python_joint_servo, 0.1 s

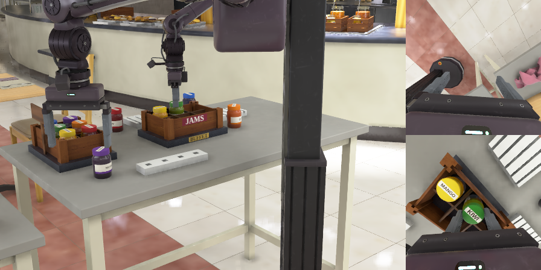R joints 81 92 -114 108 -58 -9 -80, 313 -452 117, 0 0 -100, 7 -100 0, 49. L joints 119 80 -129 107 -79 2 -156, 401 421 244, 0 0 -100, 100 -2 0, 110. Torso joints 902. Base. Camera 45 1484 586, 8 -95 -29, -100 -8 -2
right.servo_j([1.420, 1.599, -1.998, 1.883, -1.014, -0.164, -1.403])
right.gripper.move(0.049)
left.servo_j([2.073, 1.403, -2.245, 1.861, -1.375, 0.027, -2.728])
left.gripper.move(0.110)
torso.move(0.902)
base.move(0.000, 0.000, 0.000)

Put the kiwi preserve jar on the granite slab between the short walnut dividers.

right.servo_j([1.406, 1.586, -2.006, 1.871, -0.991, -0.165, -1.404])
right.gripper.move(0.038)
left.servo_j([2.073, 1.404, -2.246, 1.861, -1.375, 0.026, -2.728])
